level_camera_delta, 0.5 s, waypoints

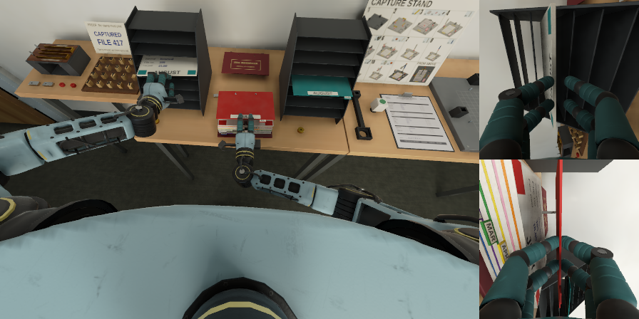R 22 513 384, 3 -1 100, -1 -100 -1, 0, tips 19 -5 130, 19 7 131, -19 7 131, -19 -5 130. L -265 446 490, 0 28 96, 0 96 -28, 12, tips 19 14 131, 19 -14 131, -19 -14 131, -19 15 131. Base. Head 4 67. Camera 615, 0 92 39, 100 0 0

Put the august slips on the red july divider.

R501503500496500500500t500514493i500473483m500474483r500522486 L500500500500500500501t500500500i500499500m500500500r500500500
